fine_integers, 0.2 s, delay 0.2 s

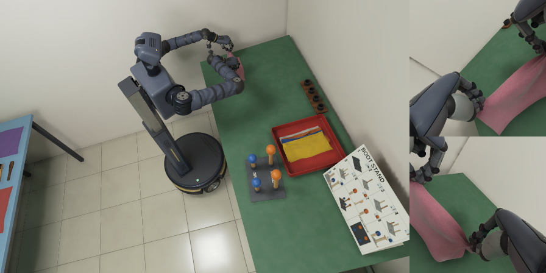R 568 17 104, 20 -9 -98, 95 -21 21, 0, tips 13 36 124, 23 45 124, 6 50 123, -10 43 56, -22 42 51. L 642 180 113, 20 -8 -98, -78 59 -21, 0, tips 17 -46 122, 23 -53 125, 6 -52 124, -10 -43 55, -22 -42 51. Base. Camera -145 -1153 1489, 14 52 -84, 80 -56 -21
56752,1678,10368,23037,18393,1483,0,1284,3616,12394,2349,4480,12374,585,4951,12288,-1042,4335,5603,-2174,4154,5069,64241,18049,11298,-13330,26708,-2527,0,1698,-4575,12160,2326,-5337,12498,576,-5195,12437,-981,-4334,5547,-2191,-4164,5108,0,0,0

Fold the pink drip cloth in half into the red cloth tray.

54581,2932,9927,22928,18341,1451,0,1625,5245,11828,2074,3937,12089,544,4644,12187,-1065,4362,5592,-2097,4076,5133,62079,19372,10439,-13327,26733,-2505,2,1707,-5435,11794,2226,-4723,12216,520,-4606,12135,-995,-4295,5551,-2155,-4164,5113,-3,0,2
